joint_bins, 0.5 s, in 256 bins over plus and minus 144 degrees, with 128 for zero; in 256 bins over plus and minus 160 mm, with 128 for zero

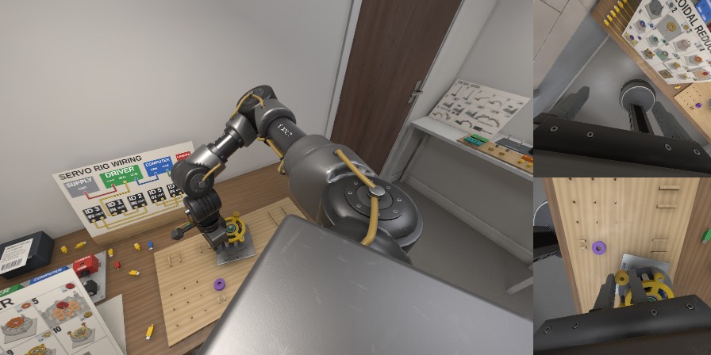R joints 89 45 -116 121 -67 -14 -89, 410 -300 140, 0 0 -100, 95 -31 0, 24. L joints 131 40 -123 97 -83 30 139, 521 359 445, 0 0 -100, 0 -100 0, 110. Torso joints 853. Base. Head -60 42. Camera 92 -73 756, 37 -64 -67, -87 -50 0

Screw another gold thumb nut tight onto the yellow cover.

130 130 127 119 129 133 83 41 128 128 128 128 128 128 128 255 128 128 128 128 128 128
